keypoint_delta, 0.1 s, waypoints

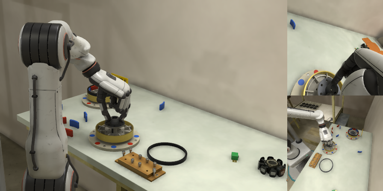R -81 606 1286, 0 100 1, 100 0 4, 12, tips 22 43 176, 22 89 178, 10 64 89, -15 60 80, -31 60 73. Base. Camera 1544, 1 37 93, 100 -4 0

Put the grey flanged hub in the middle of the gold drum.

R500502500511501497486501496t501515496i502486496m500500500r500500500l501500501
